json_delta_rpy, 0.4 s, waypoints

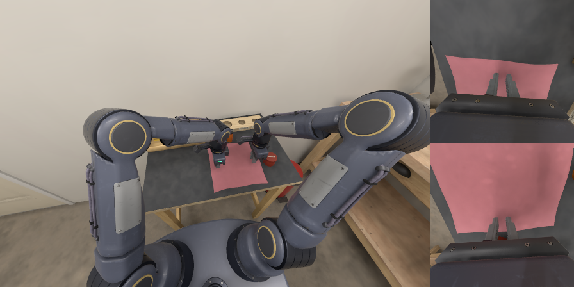R 406 -268 25, 0 0 -100, 100 -1 0, 16. L 408 -88 26, 0 0 -100, 100 -2 0, 16. Base. Head -10 50. Camera 49 -15 618, 63 -11 -77, -17 -98 0

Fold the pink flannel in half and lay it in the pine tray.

{"right": {"position": {"x": 0.2, "y": 1.4, "z": 0.1}, "rotation": {"roll": 0.1, "pitch": 0.1, "yaw": 0.0}}, "left": {"position": {"x": 0.4, "y": 1.8, "z": 0.4}, "rotation": {"roll": -0.1, "pitch": 0.0, "yaw": 0.0}}, "head": {"pan": 0.1, "tilt": 0.0}}
